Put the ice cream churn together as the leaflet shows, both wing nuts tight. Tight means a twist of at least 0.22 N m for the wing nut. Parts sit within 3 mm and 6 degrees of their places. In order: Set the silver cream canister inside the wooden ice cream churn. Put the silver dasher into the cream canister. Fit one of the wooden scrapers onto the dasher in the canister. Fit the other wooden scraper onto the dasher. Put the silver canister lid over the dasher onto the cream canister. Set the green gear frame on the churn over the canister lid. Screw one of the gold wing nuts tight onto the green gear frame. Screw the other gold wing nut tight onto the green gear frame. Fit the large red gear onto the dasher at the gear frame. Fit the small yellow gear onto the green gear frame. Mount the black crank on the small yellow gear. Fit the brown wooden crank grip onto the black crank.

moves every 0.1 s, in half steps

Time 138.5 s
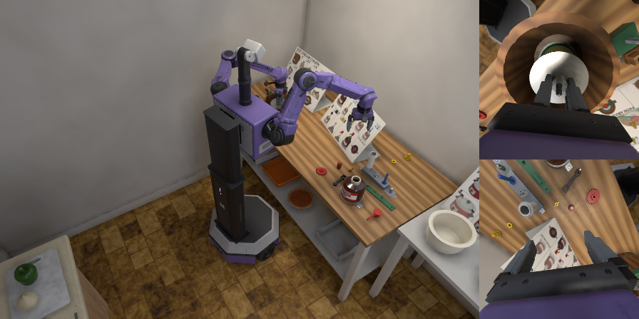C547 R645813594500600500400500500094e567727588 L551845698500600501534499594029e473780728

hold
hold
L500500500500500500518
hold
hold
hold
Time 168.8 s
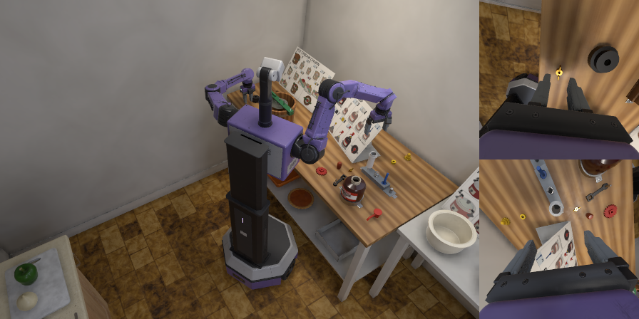C547 R667813589500600500403500475094e593727564 L501869737500600500588500547035e449802672

L501588497
L500566500
L500536500
hold
hold
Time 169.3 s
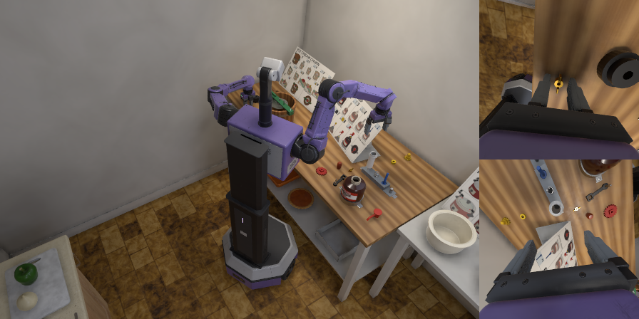C547 R667813589500600500403500475094e593727564 L501882737500600500587500550035e452806672

L500500500500500500465
hold
hold
hold
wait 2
L504466499e491494497
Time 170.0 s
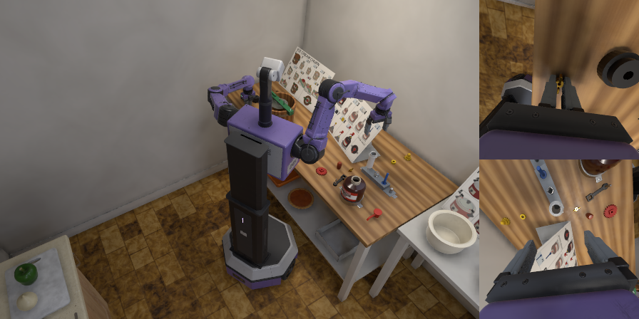C547 R667813589500600500403500475094e593727564 L501882737500600500587500550015e453806672

L509432497500498500500e487482500
L523398492500494500500e488470502
L534382489500490500500e496460506
L544374485500486500500e505458509
L547374484498486501500e514458510
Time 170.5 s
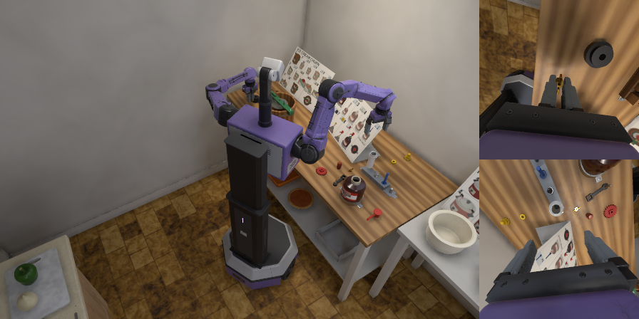C547 R667813589500600500403500475094e593727564 L506863735500600500584500554015e451800673

L547374484498486501500e518460509
L549374484498486501500e530460513
L549374484498486501500
L554376480498486501500
L561388469500486500500
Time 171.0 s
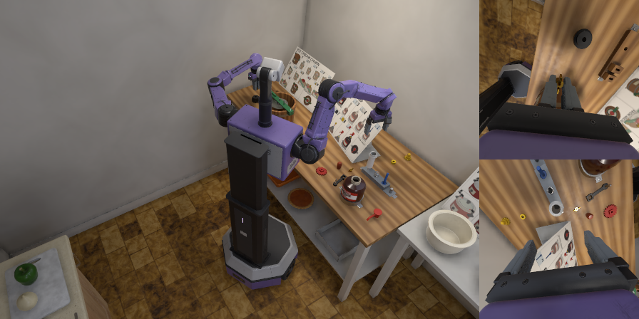C547 R667812589500600500403500475094e593727564 L516837732500600500578500562015e456791675

L575404458500486500500
L591440451500486500500e551472506
L601478454498486501500e564488508
L583526466498490501500
L555554482
